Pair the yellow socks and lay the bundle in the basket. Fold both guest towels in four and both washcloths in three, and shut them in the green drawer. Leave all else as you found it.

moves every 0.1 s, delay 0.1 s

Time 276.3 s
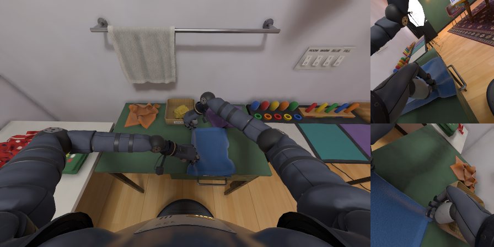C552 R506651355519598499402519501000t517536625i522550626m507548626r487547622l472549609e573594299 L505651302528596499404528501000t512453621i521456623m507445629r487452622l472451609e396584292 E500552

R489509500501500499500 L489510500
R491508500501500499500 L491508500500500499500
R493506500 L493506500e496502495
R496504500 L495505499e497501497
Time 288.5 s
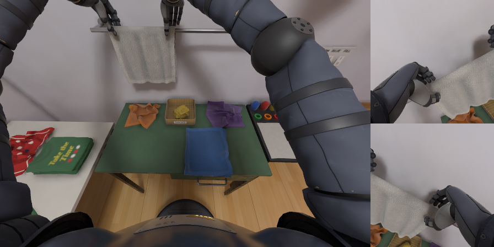C552 R479538399483595525501474597035t515522624i521572625m504573625r488572622l472574609e542524309 L425539400518595525499526403035t515479624i521430626m504429625r488428622l472423610e392532295 E500552

R500500500t500503500i500496500m500496500r500495500l500495500 Lt500496500i500506500m500505500r500505500l500503500
Rt500503500i500496500m500496500r500495500l500495500 Lt500496500i500506500m500505500r500505500l500503500
Rt500504500i500496500m500496500r500495500l500495500 Lt500496500i500507500m500506500r500505500l500504500
Rt500504500i500495500m500496500r500495500l500494500 Lt500496500i500508499m500506499r500506500l500504500
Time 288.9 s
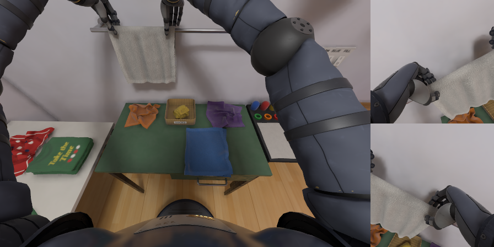C552 R479539399483595525501474597027t515525624i521567625m504568625r488566622l472568609e542524309 L425538400518595525499526403025t515474624i521435626m504433626r488434622l472427610e392532295 E500552

Rt500504500i500495500m500496500r500494500l500494500 Lt500495500i500509499m500507499r500506500l500504500
Rt500504500i500495500m500496500r500494500l501494500 Lt500495500i500505499m500507499r500506499l500505500
Rt500504500i500494500m500495500r500493499l501494500 Lt500495500m500507499r500507499l500505500
Rt500504500i500494500m500495500r500492499l500494500 Lt500494500m500502499r500507499l500506500
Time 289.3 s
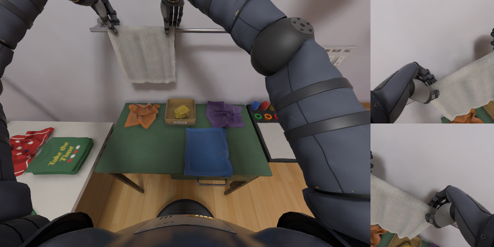C552 R479538399483595526501474597019t515529624i521563626m504564625r487563623l472561609e542524309 L425538400518595526499527404019t515471625i521438627m504437626r487437622l472432610e392532295 E500552

Rt500505500i500493499m500494500r500497499l500494500 Lt500493500r500502499l500506500
Rt500506500i500497499m500494499l500494500 Lt500495498i500506498m500504498r500504499l500510500
Rt500507500m500498499l500494500 Lt500490497i499509498m500507498r501505498l500509500
Rt500506498i500493498m500496498r501496498l500500499 Lt501488496i499511497m500508498r501505498
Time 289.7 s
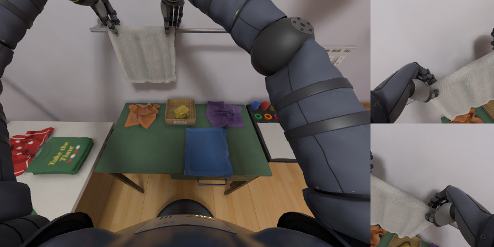C552 R479538400483595526501474597018t515530625i521562626m504563627r487563623l472553610e542524309 L426538400518595526499526404018t515470625i521437627m504436626r487437623l472442610e392532295 E500552

Rt500510497i500490498m500494498
Rt500511497m500493498 Lr500504499
Rt500512497i499490497r500497499 Lr500503499
hold
